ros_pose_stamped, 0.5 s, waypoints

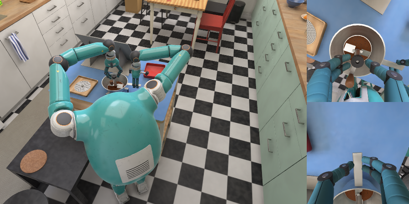R 331 -251 86, 1 1 -100, -82 58 0, 16, tips 0 -17 144, 12 16 146, -12 16 146. L 421 -126 144, -1 -1 -100, -34 -94 1, 34, tips 0 26 145, 12 -25 147, -12 -25 147. Base. Camera -565 132 1031, 56 -33 -76, -47 -88 3
right_pose: {position: {x: 0.3307, y: -0.2508, z: 0.0862}, orientation: {x: -0.460, y: 0.888, z: 0.002, w: 0.004}}
right_gripper: {position: 0.0155}
right_thumb: {thumb_x: 0.0000, thumb_y: -0.0168, thumb_z: 0.1441}
right_index: {index_x: 0.0115, index_y: 0.0160, index_z: 0.1456}
right_middle: {middle_x: -0.0115, middle_y: 0.0156, middle_z: 0.1455}
left_pose: {position: {x: 0.4214, y: -0.1263, z: 0.1435}, orientation: {x: 0.985, y: -0.175, z: -0.003, w: 0.003}}
left_gripper: {position: 0.0339}
left_thumb: {thumb_x: 0.0000, thumb_y: 0.0261, thumb_z: 0.1454}
left_index: {index_x: 0.0115, index_y: -0.0248, index_z: 0.1469}
left_middle: {middle_x: -0.0115, middle_y: -0.0250, middle_z: 0.1466}
base: {forward: 0.0000, left: 0.0000, turn_left: 0.000}

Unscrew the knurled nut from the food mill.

right_pose: {position: {x: 0.3303, y: -0.2511, z: 0.0865}, orientation: {x: -0.461, y: 0.888, z: 0.001, w: 0.005}}
right_gripper: {position: 0.0010}
right_thumb: {thumb_x: 0.0000, thumb_y: 0.0126, thumb_z: 0.1277}
right_index: {index_x: 0.0115, index_y: -0.0072, index_z: 0.1349}
right_middle: {middle_x: -0.0115, middle_y: -0.0074, middle_z: 0.1348}
left_pose: {position: {x: 0.4202, y: -0.1245, z: 0.1435}, orientation: {x: 0.741, y: -0.672, z: -0.002, w: 0.004}}
left_thumb: {thumb_x: 0.0000, thumb_y: 0.0262, thumb_z: 0.1454}
left_index: {index_x: 0.0115, index_y: -0.0256, index_z: 0.1469}
left_middle: {middle_x: -0.0115, middle_y: -0.0242, middle_z: 0.1466}
base: {forward: -0.0001, left: 0.0000, turn_left: 0.000}
